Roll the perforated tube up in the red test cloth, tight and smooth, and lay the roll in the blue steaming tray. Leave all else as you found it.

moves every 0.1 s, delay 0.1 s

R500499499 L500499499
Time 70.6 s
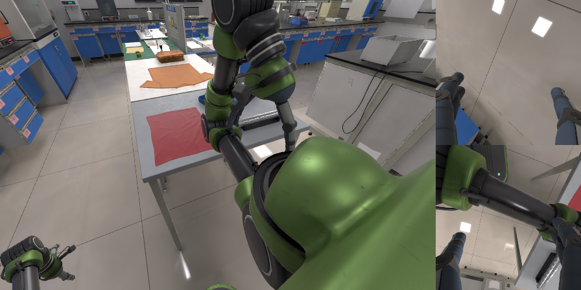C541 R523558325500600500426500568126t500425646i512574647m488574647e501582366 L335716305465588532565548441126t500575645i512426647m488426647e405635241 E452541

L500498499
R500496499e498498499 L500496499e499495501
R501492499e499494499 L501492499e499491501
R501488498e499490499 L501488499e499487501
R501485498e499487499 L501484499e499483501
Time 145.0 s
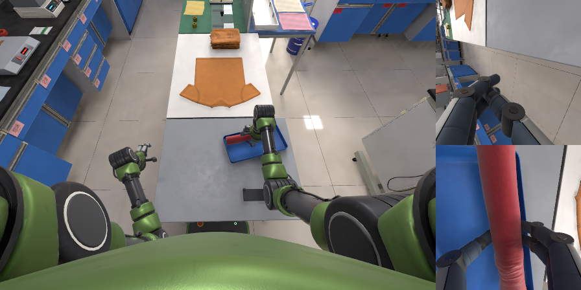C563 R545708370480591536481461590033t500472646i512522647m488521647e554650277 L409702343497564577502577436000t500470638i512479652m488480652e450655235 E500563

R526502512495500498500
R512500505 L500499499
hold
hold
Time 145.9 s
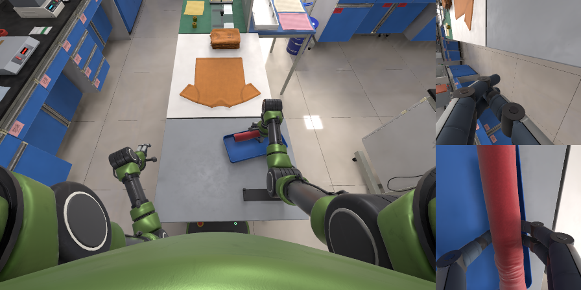C563 R554709374482593531480466592033t500472646i512522647m488521647e557646286 L409701343497564577502577436000t500470638i512479652m488480652e450655235 E500563

hold
R500502497499499500500
R501509495496499499500 Li500505499
R501514494493499498500 Li500505500
R501515495492499497500
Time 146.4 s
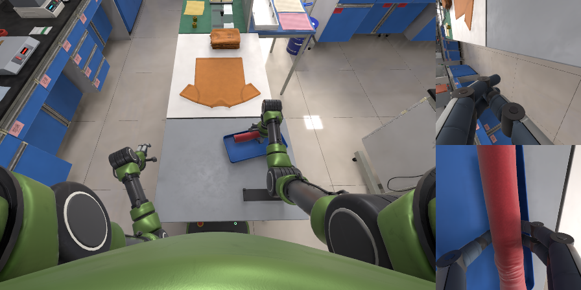C563 R554712373483595527479470593033t500472646i512522647m488521647e557646288 L409701343497564577502577436000t500470638i512479652m488480652e450655235 E500563

R501513496492499498500 Li500505501
R501510495494499498500 Li500505500
R502507493496500499500
R502506491
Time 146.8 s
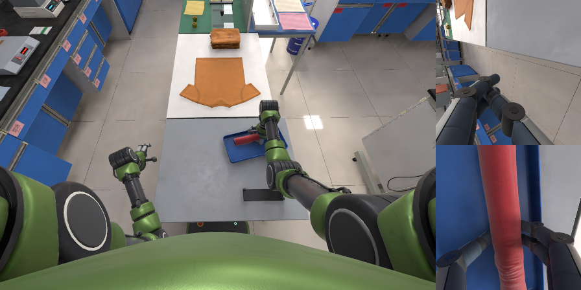C563 R554717371485597519478478595032t500472646i512522647m488521647e556643291 L409701343497564577502577436000t500470638i512478654m488480652e450655235 E500563

R502504492
hold
hold
Rm500487496 Li500505498
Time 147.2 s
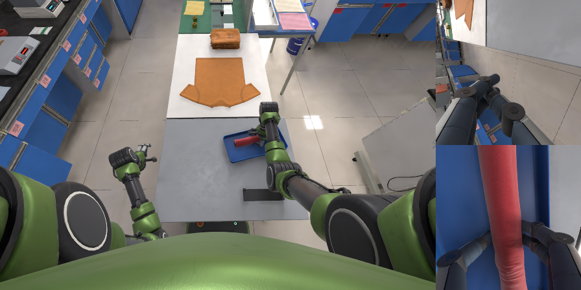C563 R555717369485597518478479595032t500473645i512523647m488522647e557644291 L409701343497564577502577436000t500470638i512478653m488480652e451655235 E500563

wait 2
Rt500512497i500489497m500489497 Li500505499
Rt500503499i500499499m500500499
R500499499t500493500i500510499m500511499
R500497499t500489500i500513499m500514499
R501495498502500501500t500487500i500514499m500514499
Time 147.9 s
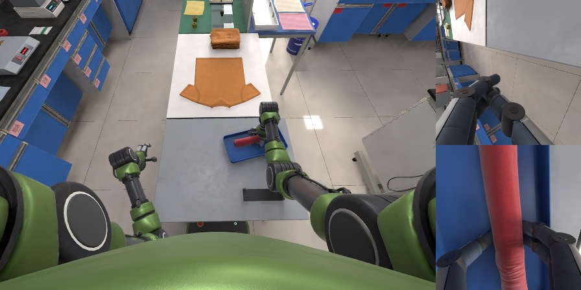C563 R555718369485597518478479595036t500473645i512526647m488525647e557644291 L409701343497564577502577436000t500470638i512479653m488480652e450655235 E500563

R501493498505500501500t500489500i500507500m500507500
R501490498508501502500t500496500
R501485497511501503500t500501500
R502475491514502503500
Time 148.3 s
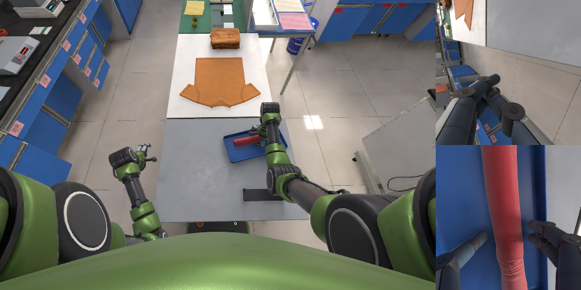C563 R555715369484596523478474594061t500460645i512537646m488537647e557646287 L409701343497564577502577436000t500470638i512479653m488480652e450655235 E500563

R506467483518501503500
R513464467518501502500
R519467453517501500500
R523470444514501498500 Li500505498
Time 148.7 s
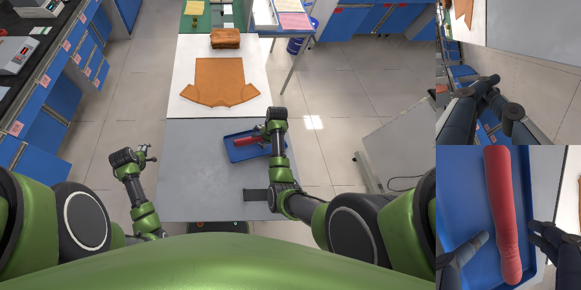C563 R558704362482588543481454587059t500462645i512537647m488538647e557654264 L409701343497564577502577436000t500470638i512479653m488480652e450655235 E500563

R524473442512501497500
R522476448509500497500
R518480456507500498500 Li500505499
R511487473505500498500 Li500505500
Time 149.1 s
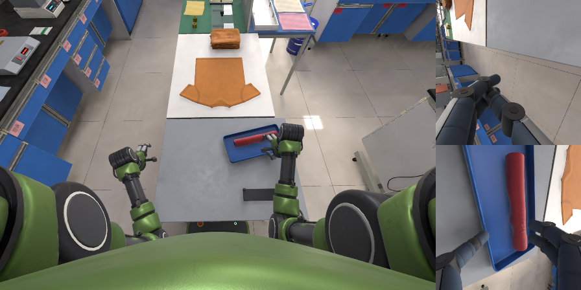C563 R565695344484582555480443580059t500462645i512537647m488538647e555656243 L409701344497564577502577436000t500470638i512479652m488480652e450655236 E500563

R505494487
Li500505501
Li500505500
R500500499
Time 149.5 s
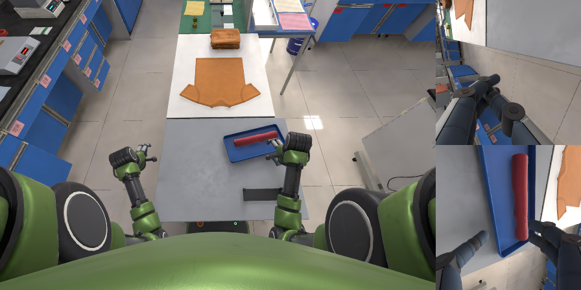C563 R568692339486580558480440578059t500462645i512537647m488538647e554656239 L409701344497564577502577436000t500470638i512479653m488480652e450655236 E500563

hold
hold
hold
hold
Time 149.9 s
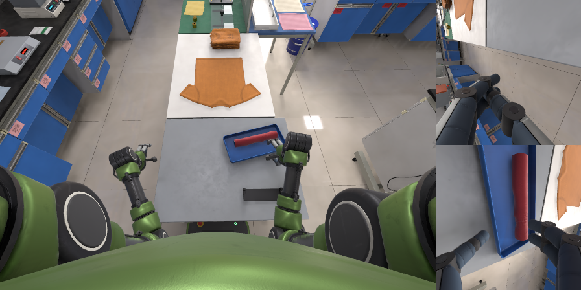C563 R567692339486580558480440578059t500462645i512537647m488538647e554656238 L409701343497564577502577436000t500470638i512478654m488480652e450655236 E500563

Li500505498
hold
hold
R500499499 Li500505499
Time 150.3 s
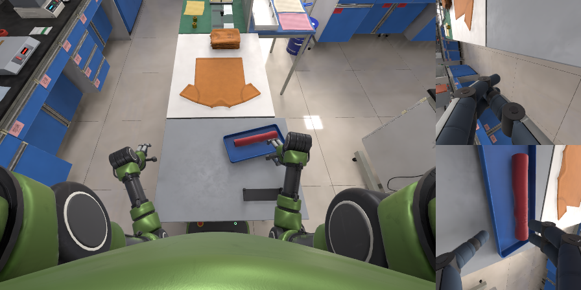C563 R567692339486580558480441578059t500462645i512537647m488538647e554656238 L409701343497564577502577436000t500470638i512479653m488480652e450655236 E500563

hold
hold
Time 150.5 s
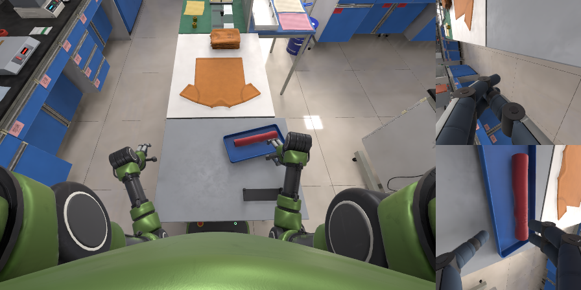C563 R567692339486580558480440578059t500462645i512537647m488538647e554656238 L409701343497564577502577436000t500470638i512479653m488480652e450655236 E500563

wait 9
Li500505498
hold
hold
Li500505499
Li500505500
hold
Li500505501
Li500505500
done
